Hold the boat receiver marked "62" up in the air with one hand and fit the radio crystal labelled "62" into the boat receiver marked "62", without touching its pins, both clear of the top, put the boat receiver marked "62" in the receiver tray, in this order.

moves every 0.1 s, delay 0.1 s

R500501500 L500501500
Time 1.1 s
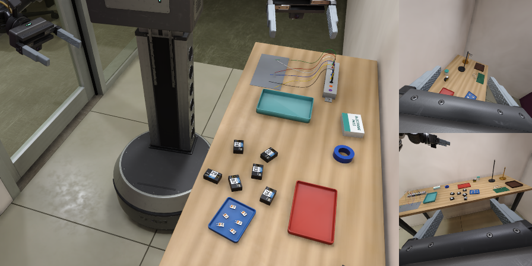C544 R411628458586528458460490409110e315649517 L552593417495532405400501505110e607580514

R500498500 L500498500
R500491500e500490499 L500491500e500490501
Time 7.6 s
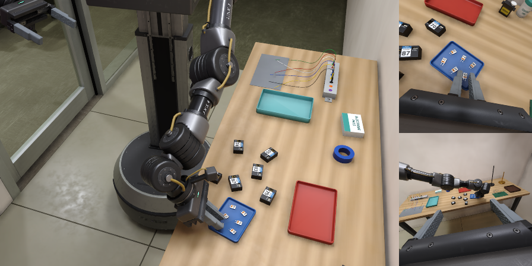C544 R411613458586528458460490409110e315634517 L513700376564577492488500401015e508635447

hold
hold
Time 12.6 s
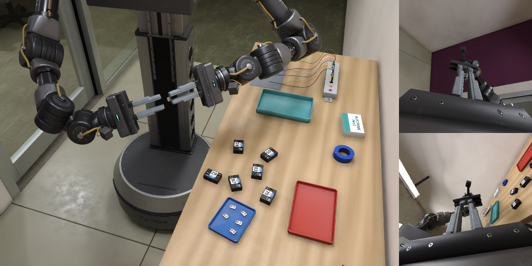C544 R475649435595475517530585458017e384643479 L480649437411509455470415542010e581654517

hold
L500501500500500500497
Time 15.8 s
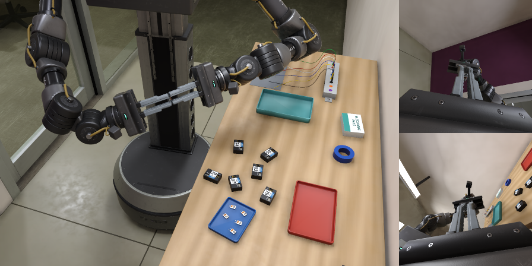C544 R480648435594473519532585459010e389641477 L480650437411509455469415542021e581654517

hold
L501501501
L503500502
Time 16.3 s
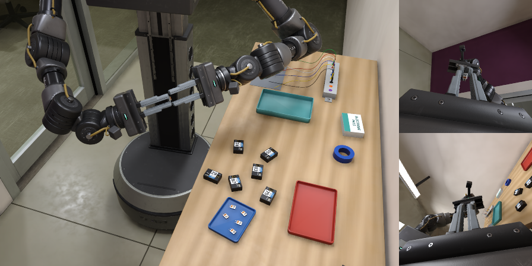C544 R480648435594473519532585459010e389641477 L481649437411509455470415542028e582653518

R500501501499500500500 L521499508500500499500
R501502502497500501500 L526501509499500497500
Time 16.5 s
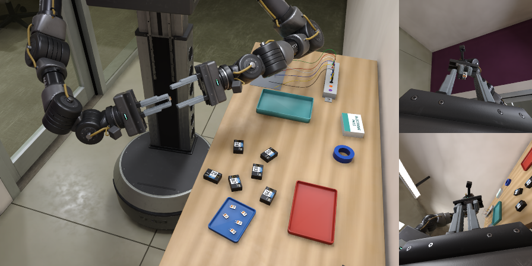C544 R480648435594473519532585459010e389641477 L486649439411510455469415542053e585649520

R501503503494499502500 L525506506499500494500
R502503505490499503500 L522511502498500489500
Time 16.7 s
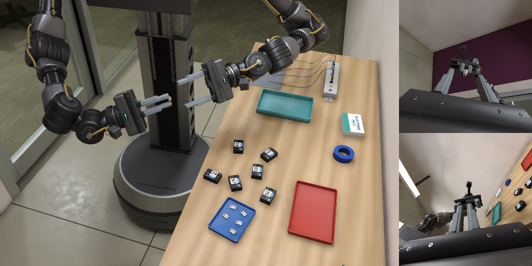C544 R480649436595475520532584456010e389640477 L491649441412513454466416543053e590644523

R502504506486499504500 L516516496498500486500
R503505508483498505500 L513519492498499483500
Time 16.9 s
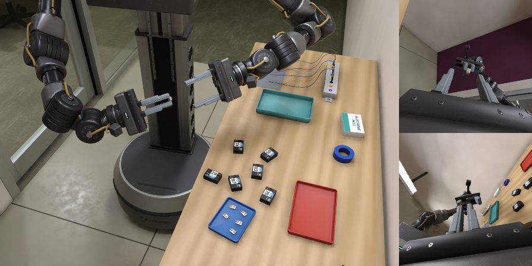C544 R480649437595478522530581450010e388639476 L494651441413518454460419544053e593640523

R503505509481498506500 L510521490498499481500
R503505510481498507500 L510521489497500480500
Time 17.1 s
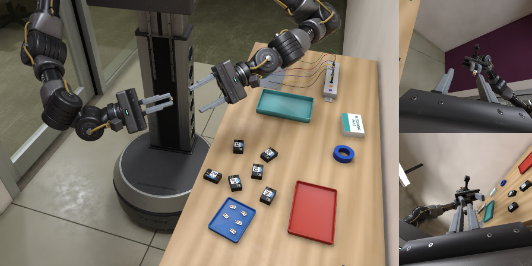C544 R481650439595484526528575441010e386638475 L497655439416528453450425544053e594637519

R503505509481498506500 L511522489497500481500
R503504508481498506500 L511522489497499481500
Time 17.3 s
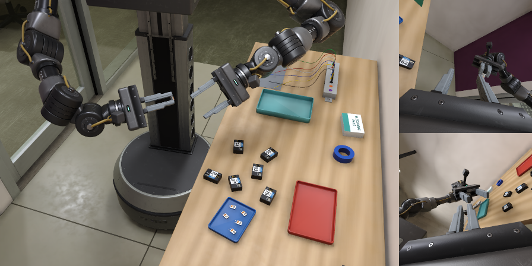C544 R482651441596493529526568431010e384637475 L499659437421539453440434546053e595635515

R503505508481498506500 L511522490497499481500
R503505509481498506500 L511521490498499481500
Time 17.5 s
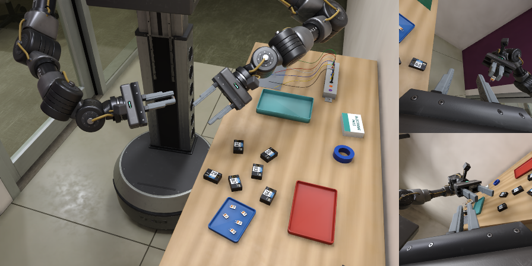C544 R482652443595501531524559423010e382636475 L501664434427548451432443547053e595634512

R503505508480498506500 L512521490498499480500
R502505508481498506500 L512520489498499481500
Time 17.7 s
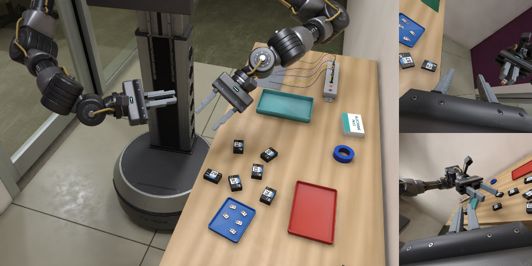C544 R483652444595508531523549416010e380636474 L503668432434556450425454547053e595633508

R502505508481498506500 L512520489497500481500
R503505508481498506500 L512520489497500481500
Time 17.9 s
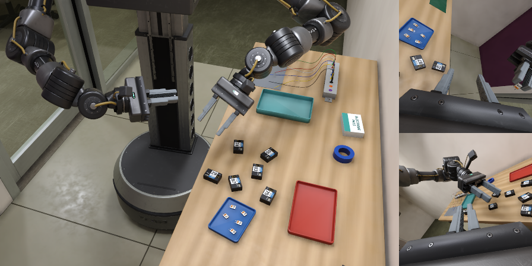C544 R483653446594517531523537410010e378635474 L506672430443564449419465547053e594633504

R503505507481499506500 L512520490497499481500
R502504506483499505500 L512520489498499481500
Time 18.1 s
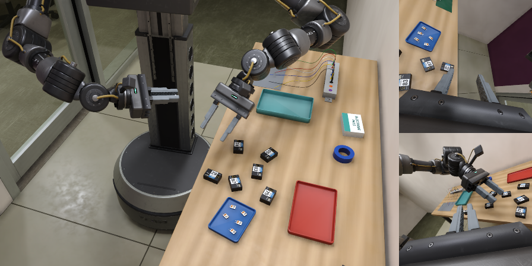C544 R484654447592525529523526406010e376634474 L508676428452570448415477548053e592634500

R501504505487499504500 L509522489498499483500
R501502503492499503500e500499500 L506525489498500487500
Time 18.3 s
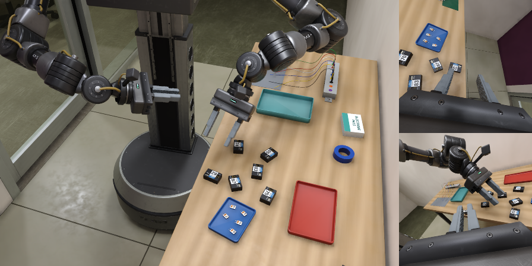C544 R485655449591531526523515404010e375633473 L511680426461575446413489548053e589636497

R500502501495499502500 L503529491499500491500
R501501501 L500528491500499495500
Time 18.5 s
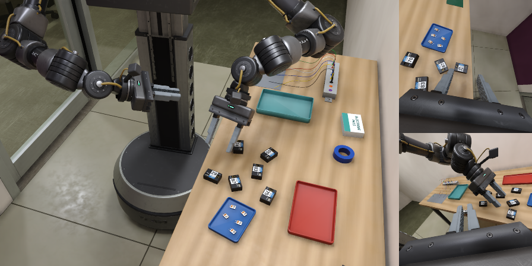C544 R485655449591534525523510403010e375633474 L512686423469578445412498548053e586640496

L498524493500499498500
L498517496
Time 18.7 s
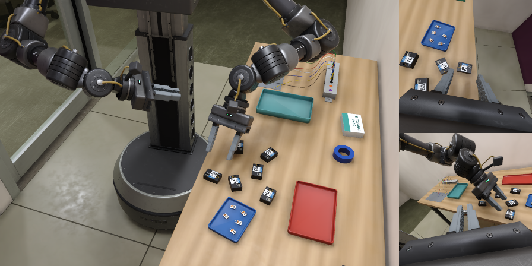C544 R485655449590535525523510403010e376633473 L512690422470578445412499547053e584643497

L499510498
hold
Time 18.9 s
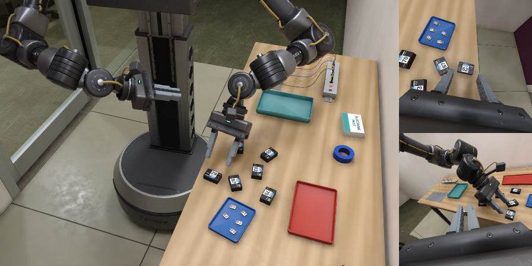C544 R485655449590535525523510403010e376633473 L511693421470578445412500547053e583645498

hold
hold
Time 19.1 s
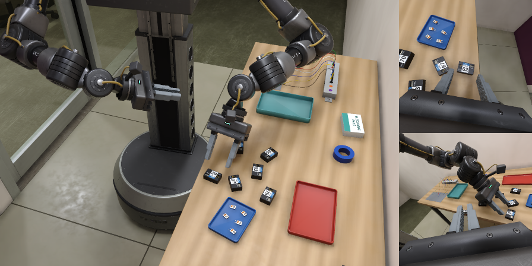C544 R485655449590535525523510403010e376633473 L511694421470578445412500547053e583645498

L500501500
hold
L498505498
L496509495
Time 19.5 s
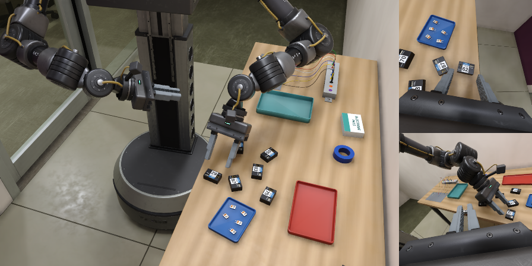C544 R485655449590534525523510403010e376633473 L511694421470578445412500547053e582645498

L494514491
L493518489
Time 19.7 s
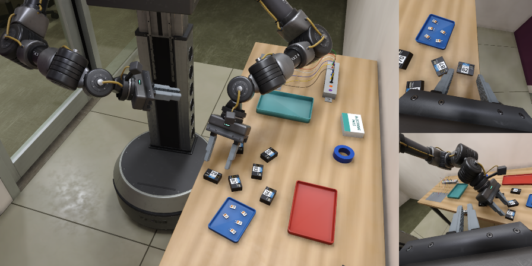C544 R485655449590535525523510403010e376633473 L510697419470578445412500547053e581647497

L494516491
L496511494
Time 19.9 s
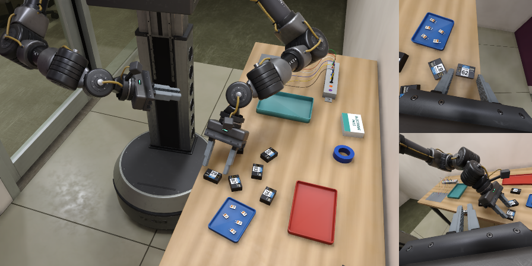C544 R485655449590535525523510403010e376633473 L509700417470578445412500547053e578650497

L498506497
L499504499
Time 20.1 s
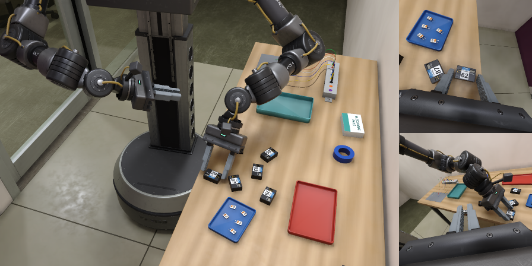C544 R485655449590534525523510403010e376633473 L508702416470578445412500547053e577650497

hold
L500501500
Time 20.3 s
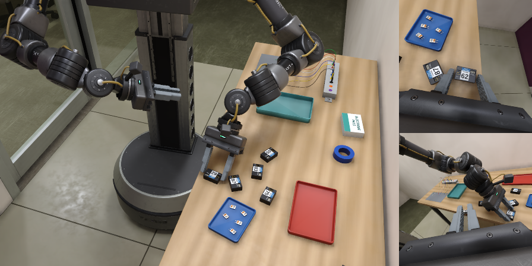C544 R485655449590534525523510403010e376633473 L508702416470578445412500547053e577651497

L500501500500500500460
L500501500500500500460
L500501500500500500460
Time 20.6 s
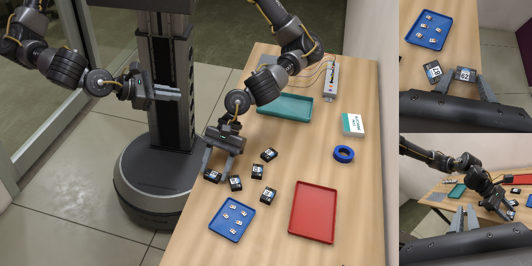C544 R485655449590534525523510403010e376633473 L508702416470578445412500547053e577651497

L500500500500500500460
L500500500500500500490
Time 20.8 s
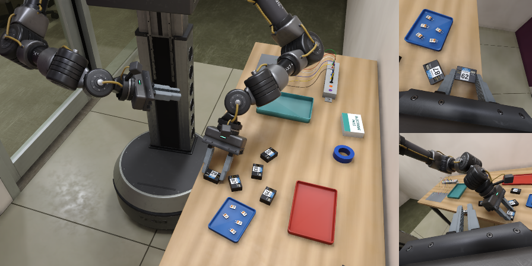C544 R485655449590534525523510403010e376633473 L508702416470578445412500547045e577651497

L500501500500500500490
L500501500500500500490
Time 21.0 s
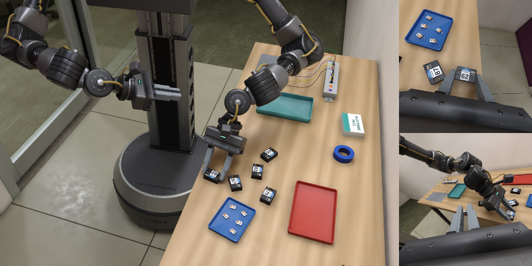C544 R485655449590534525523510403010e376633473 L508702416470578445412500547044e577650497

L500497500
L500492500
L499485501
